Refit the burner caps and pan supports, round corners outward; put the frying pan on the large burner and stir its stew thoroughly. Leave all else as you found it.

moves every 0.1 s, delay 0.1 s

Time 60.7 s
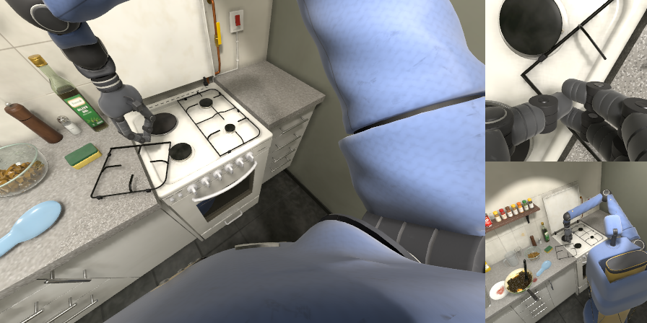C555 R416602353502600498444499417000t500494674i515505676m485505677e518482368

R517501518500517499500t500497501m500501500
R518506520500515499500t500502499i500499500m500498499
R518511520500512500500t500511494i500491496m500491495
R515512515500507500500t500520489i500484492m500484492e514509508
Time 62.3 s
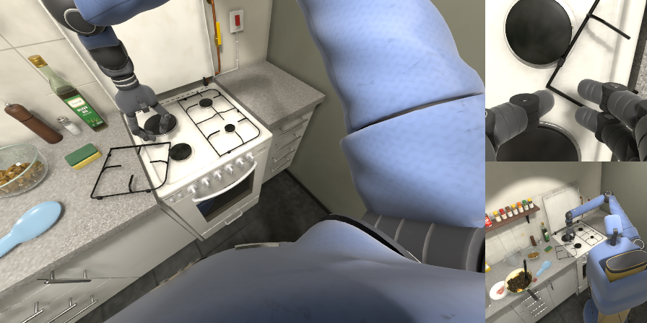C555 R419605358501600497420499440026t500475676i515523678m485523678e521488372

R470493472500491502500m500501500e474497489
R476497477500486503500t500501500
R482498483500483504500m500499500
R486498487500483504500
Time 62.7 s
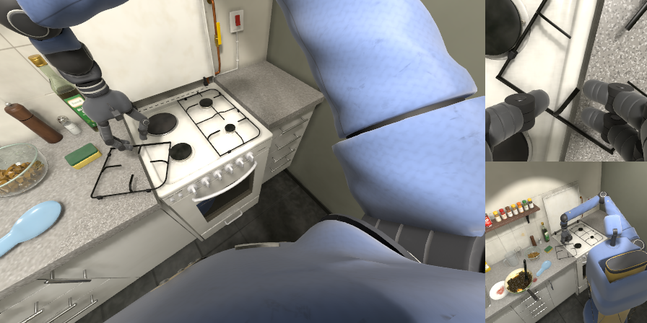C555 R405603347500600498429498429032t500472676i515526678m485527678e509485367

R488499488501483504500
R488500488501483504500
R487500488500483504500
R488499489500482504500
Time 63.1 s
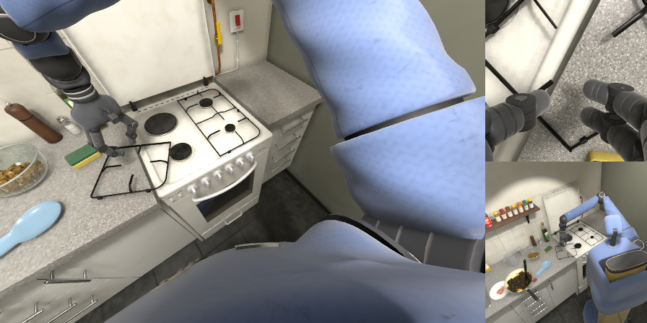C555 R399603341495600498451496413030t500473676i515526678m485526678e506484365

R488499489501482504500e497497497
R489500489501483504500e497497497
R488500488500483504500e497500499
R488499489500483504500
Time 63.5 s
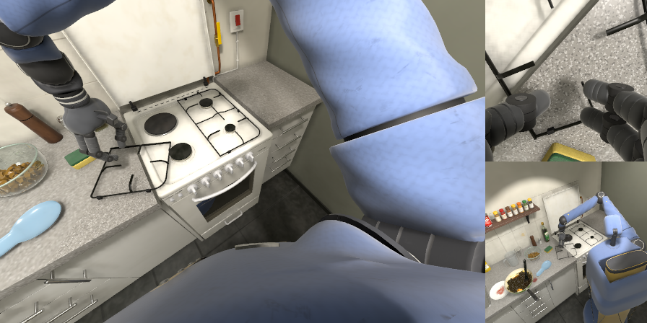C555 R394603337490599497476495403030t500473676i515526678m485526678e504483363

R488499489501483504500
R488500489501483504500
R489500489500484504500
R490500490500486504500
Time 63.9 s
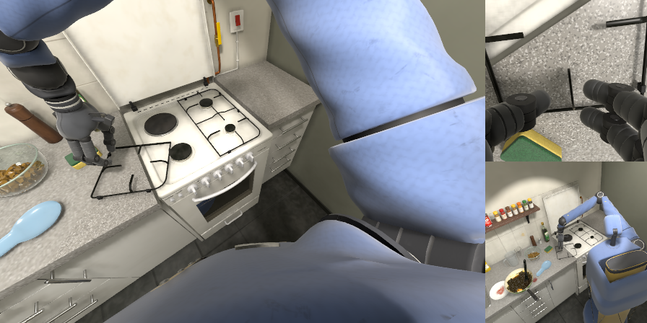C555 R388603332486599495503495400030t500473676i515526678m485526678e502483362

R494499494500491502500
hold
hold
hold
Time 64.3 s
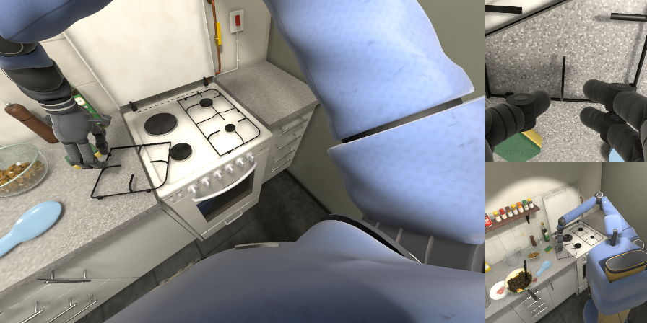C555 R385603330484598492518495402030t500473676i515526678m485526678e501483362

R502507500500501501500
R503515501499501501500
R504522502499500501500e502516510
R503526502499500501500e501517509
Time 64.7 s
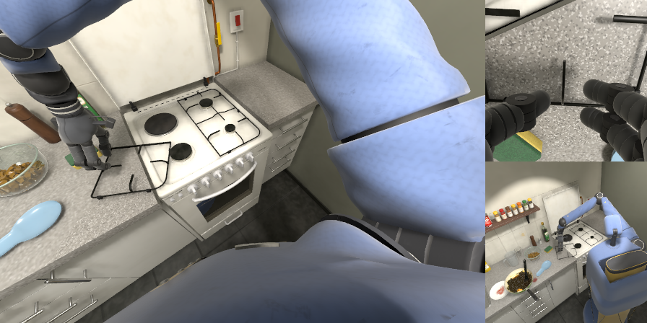C555 R386607330482598492517494402030t500473676i515526678m485526678e501486364

R502523500e500516508
R501515499e499511505
R500506499
R500501498
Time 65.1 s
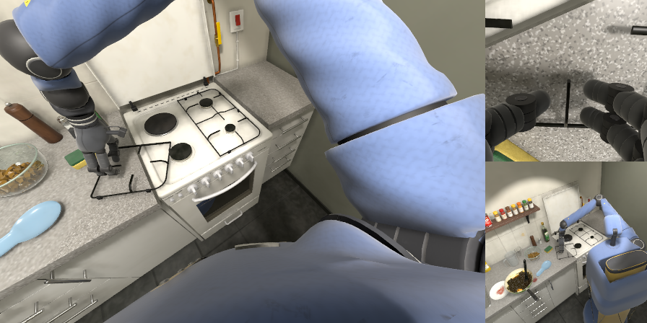C555 R387616331482598490517494402030t500473676i515526678m485526678e501491366

hold
hold
Rt500503500i500497500m500496500
Rt500504500i500496500m500495500
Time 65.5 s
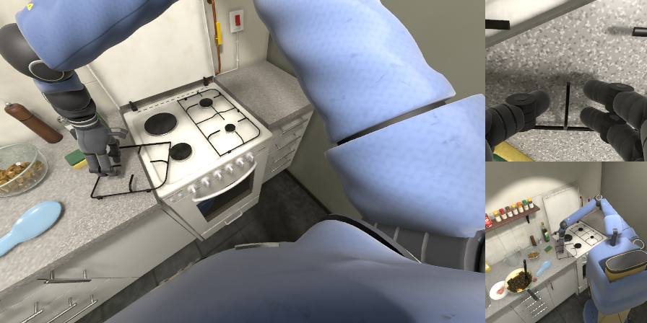C555 R387617331482598491517494402030t500473676i515526678m485526678e501492366

Rt500504500m500495500
Rt500504500i500496500m500495500
Rt500504500i500496500m500495500
Rt500504500i500496500m500495500
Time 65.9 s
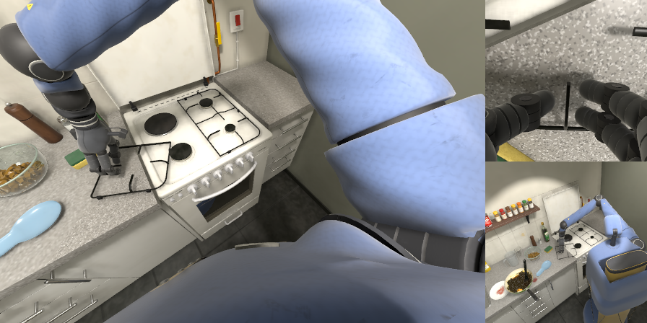C555 R387617331482598491517494402020t500478676i515521678m485520678e501492366

Rt500504500i500496500m500495500
Rt500504500i500496500m500495500
Rt500504501i500496501m500495500
Rt500504501i500496501m500495500
